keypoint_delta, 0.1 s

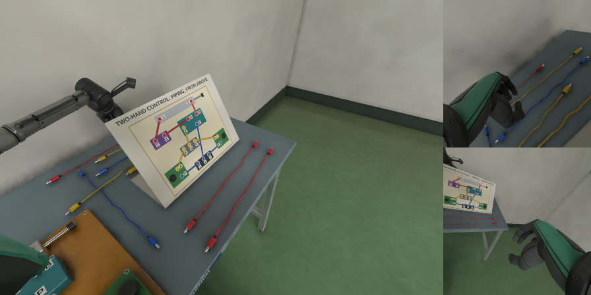R 419 194 190, -25 94 22, -23 -27 93, 31, tips 15 24 124, 23 70 125, 6 70 126, -10 40 66, -21 39 60. L -375 406 591, 14 99 10, 61 0 -79, 6, tips 17 -31 107, 18 -62 108, 6 -43 74, -10 -40 66, -22 -39 60. Base. Head 18 36. Camera 1335, -2 66 75, 100 3 0

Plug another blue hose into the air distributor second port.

R500500499499499505501502497t500500501i500500500m500500500r500500500l500500500 L500506499502499497496499505t500500500i500500500m500501500r500499499l501499500 B500500500
